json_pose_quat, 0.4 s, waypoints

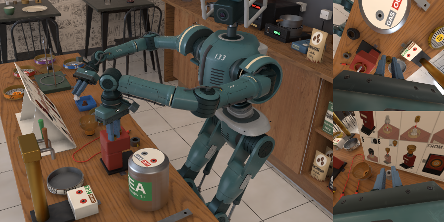R 570 -419 145, 71 41 -58, 49 -87 -1, 16. L 596 136 234, 0 -1 -100, 93 38 0, 17. Base. Camera 961 1170 934, -42 -77 -49, -88 47 1
{"right": {"position": [0.570, -0.419, 0.145], "rotation": [0.121, -0.860, -0.222, -0.443], "gripper": 0.016}, "left": {"position": [0.596, 0.136, 0.234], "rotation": [0.003, 0.558, 0.830, -0.002], "gripper": 0.017}, "base": [0.000, 0.000, 0.000]}

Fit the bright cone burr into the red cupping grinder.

{"right": {"position": [0.575, -0.269, 0.185], "rotation": [0.153, -0.841, -0.284, -0.435], "gripper": 0.000}, "left": {"gripper": 0.000}}
